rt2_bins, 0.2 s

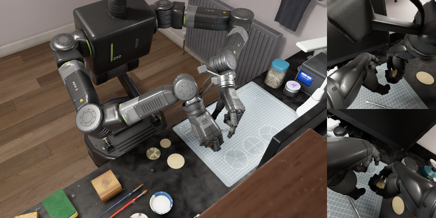R 650 18 65, -2 19 -98, 100 -9 -3, 29, tips 15 23 125, 24 67 126, 6 67 125, -10 43 56, -22 42 51. L 646 63 94, 20 -48 -85, -96 7 -27, 46, tips 15 -5 123, 15 -89 124, 6 -44 74, -10 -40 66, -21 -39 60. Camera 972 -411 794, -54 39 -74, 59 81 0

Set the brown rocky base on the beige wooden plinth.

0 127 124 129 128 128 128 218 128 128 128 128 128 128 128 128 128 128 128 128 128 128 128 123 137 134 131 116 135 133 128 129 129 128 128 128 128 128 128 128 128 128 128 128 128
